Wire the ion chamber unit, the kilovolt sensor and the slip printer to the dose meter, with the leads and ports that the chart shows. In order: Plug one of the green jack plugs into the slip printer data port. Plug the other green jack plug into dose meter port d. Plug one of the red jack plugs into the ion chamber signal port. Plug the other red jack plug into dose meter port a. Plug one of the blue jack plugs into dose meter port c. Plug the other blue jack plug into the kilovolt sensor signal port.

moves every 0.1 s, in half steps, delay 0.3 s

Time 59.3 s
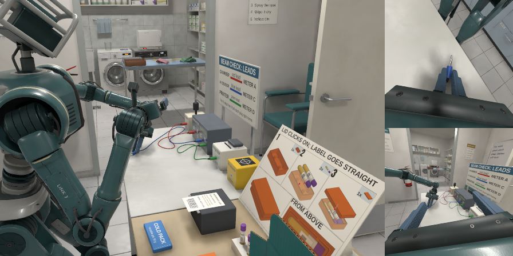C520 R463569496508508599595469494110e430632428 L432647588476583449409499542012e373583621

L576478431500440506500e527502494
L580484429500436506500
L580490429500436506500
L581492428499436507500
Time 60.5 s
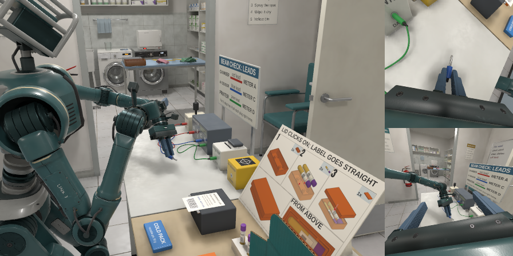C520 R463569496508508599595469494110e429632428 L480637546535582454435486425012e400590609

L581504428496436502500
L583504427494436500500
L582508431496438499500
L572514438497446500500
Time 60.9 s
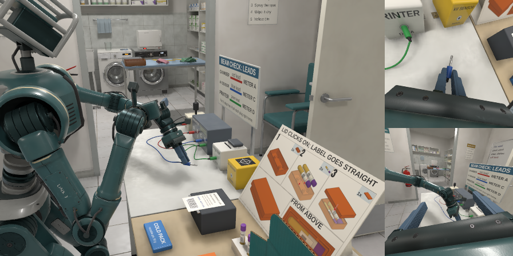C520 R463569496508508599595469494110e429632428 L497638530550582471476482405012e416595593

L561518447497456500500
L549516466499472499500
L539512484500486497500
L524508497501494499500
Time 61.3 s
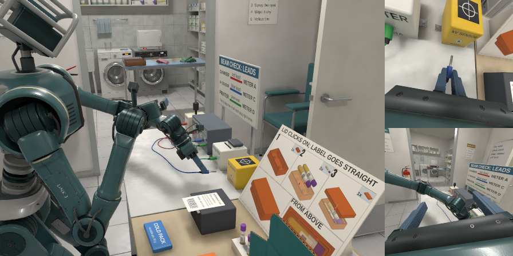C520 R463569496508508599595469494110e429632428 L514640516558581491517477404012e429597570

L513504501
L506500503
hold
L500500500
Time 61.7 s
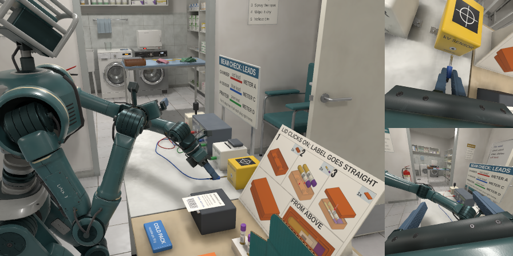C520 R463569496508508599595469494110e429632428 L521642512559580497526477406012e431597562

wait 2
L504500501500498500500
L510500504500496497500
L514498505
L514500505
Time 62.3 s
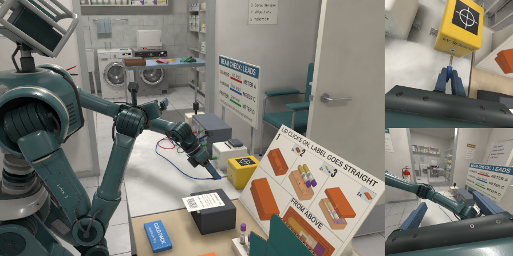C520 R463569496508508599595469494110e429632428 L521642512559581497526477406012e431596562

L514500505
L513500504
L509500502
hold
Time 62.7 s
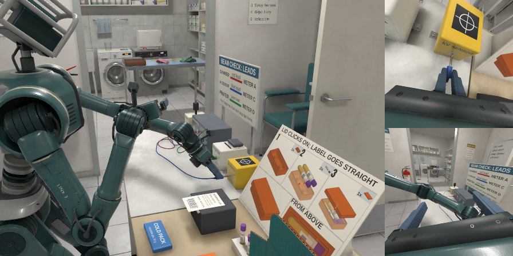C520 R463569496508508599595469494110e429632428 L524642513560580498528477407012e432596560

L500500500
hold
L500500500
L509500502
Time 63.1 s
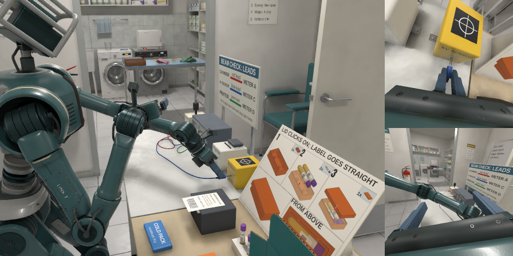C520 R463569496508508599595469494110e429632428 L526642514560580498528477407012e432595560

L520498505
L526496507
L530496508
L531496507
L536496511
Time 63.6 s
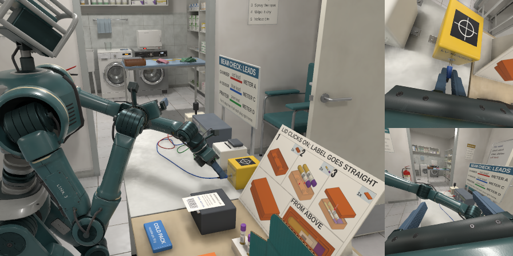C520 R463569496508508599595468494110e429632428 L529642515559580498528477407012e434594557

L530498508
hold
hold
hold
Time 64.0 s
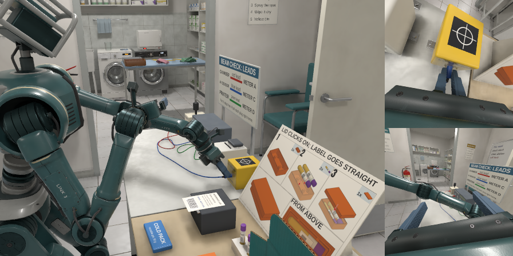C520 R462569496508508599595468494110e429632428 L532642515558582498528477407012e435591553

L507498501
L497500500
L496500499
hold
hold
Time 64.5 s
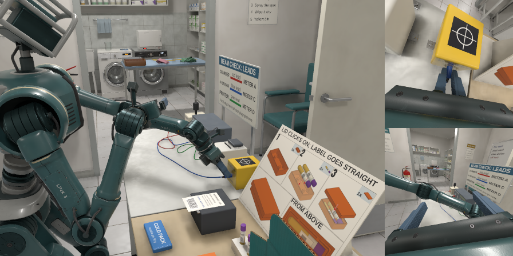C520 R463569496508508599595469494110e429632428 L532642515560580498528477407012e435592555

hold
L499500499500500500521
hold
hold
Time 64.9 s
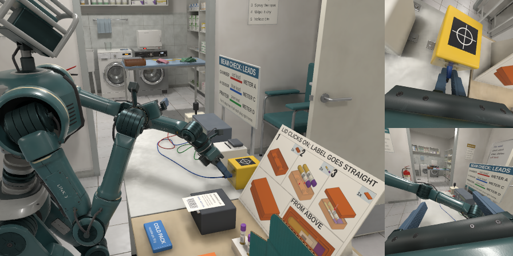C520 R463569496508508599595469494110e429632428 L532642516560580498527477407012e434593556

hold
L501500501
hold
hold
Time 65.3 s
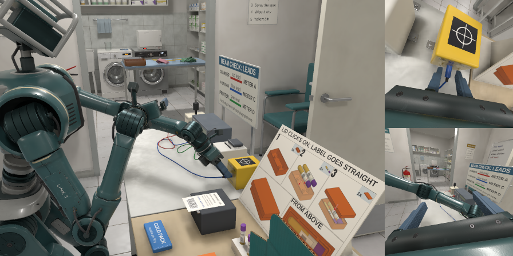C520 R463569496508508599595469494110e429632428 L531642515560580498527477407033e434593556

hold
L487484499
L473468497
L457454499
L444448503
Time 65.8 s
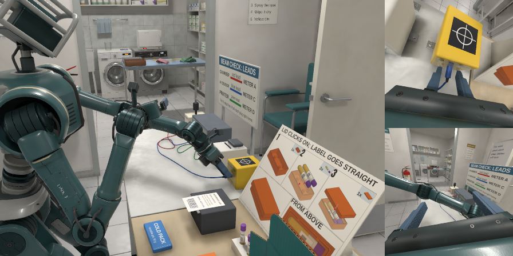C520 R463569496508508599595469494110e429632428 L531642515560580498527477407033e434593557

L431444510
L421442515
L417444520
L418450522
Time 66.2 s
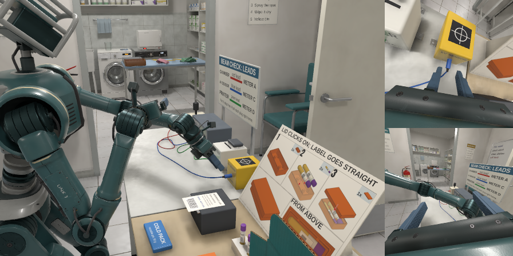C520 R463569496508508599595469494110e429632428 L521631515561579498527477407033e431593569

L426458522500500503500e483486549
L439466520
L454476515501500501500
L469484510
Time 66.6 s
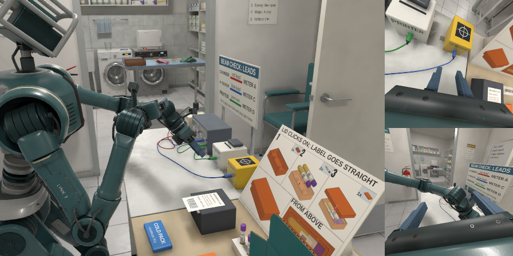C520 R463569496508508599595469494110e429633428 L504619519561579498527476407033e426591581

L485492505
hold
hold
hold
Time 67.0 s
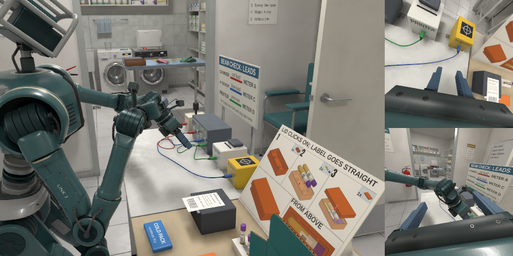C520 R463569496508508599595469494110e430633428 L495614522561579498528477407033e424590586

hold
hold
hold
hold
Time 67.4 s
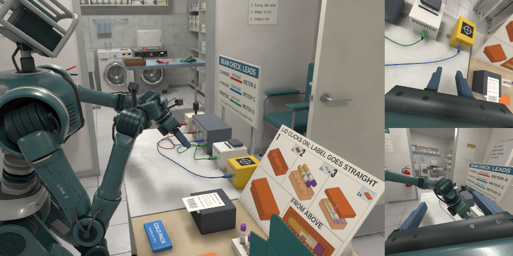C520 R463569496508508599595469494110e430633428 L495614522560580498528477407033e424590586

hold
hold
hold
hold
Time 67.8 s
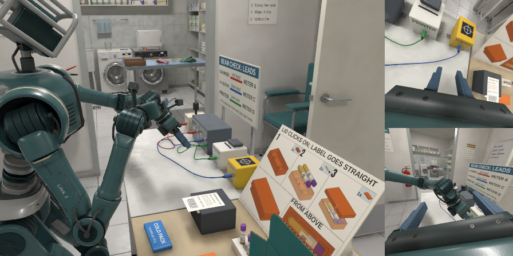C520 R463569496508508599595469494110e430633428 L495614522560580498528477407033e424590586

done
